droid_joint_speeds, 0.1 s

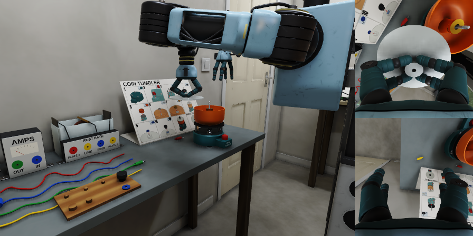R joints 109 63 -92 102 -79 102 131, 459 -297 273, 0 0 -100, 0 100 0, 112, tips 19 -66 131, 19 66 131, -19 66 131, -19 -66 131. L joints 100 25 -94 97 -81 89 -76, 451 44 201, 0 0 -100, -85 -52 0, 5, tips 19 11 109, 19 -10 109, -19 -10 108, -19 10 108. Torso joints 688. Base. Camera -31 717 321, 60 -77 -23, -79 -62 -1

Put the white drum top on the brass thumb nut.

[0.00, 0.00, 0.00, 0.00, 0.00, 0.00, 0.00, 0.00, 0.000, 0.000, 0.000, 0.000, 0.000, 0.000, 0.000, 0.000, 0.000, 0.000, 0.000, 0.000, -0.01, -0.61, 0.05, -0.19, 0.01, -0.02, 0.42, 0.96, 0.000, 0.000, 0.000, 0.000, 0.000, 0.000, 0.000, 0.000, 0.000, 0.000, 0.000, 0.000, 0.000, 0.000, 0.000, 0.00]
